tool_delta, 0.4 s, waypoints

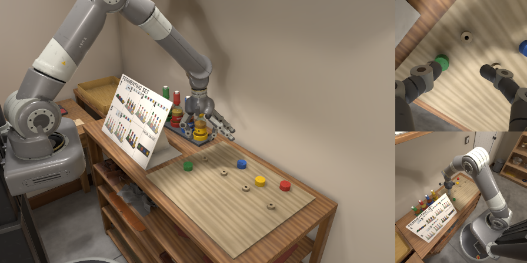R 16 651 1084, 4 100 -1, 99 -4 -14, 55, tips 0 -40 176, 30 125 157, 0 38 178, -30 124 157. Base. Camera 796, 0 50 86, 100 -1 0

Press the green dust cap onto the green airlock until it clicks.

R451454548500500499501t500500500i500499500r500500500 B500500500
